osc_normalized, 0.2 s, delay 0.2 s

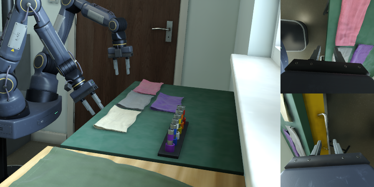R 428 -68 742, 63 0 -78, -78 0 -63, 39. L 474 157 872, 15 0 -99, 99 0 15, 45. Base. Camera 912 -1481 1206, -20 95 -25, 97 22 6

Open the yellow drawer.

[0.064, -0.001, -0.082, 0.000, 0.000, 0.000, 0.29, 0.000, 0.000, 0.000, 0.000, 0.000, 0.000, 0.18, 0.000, 0.000, 0.000]
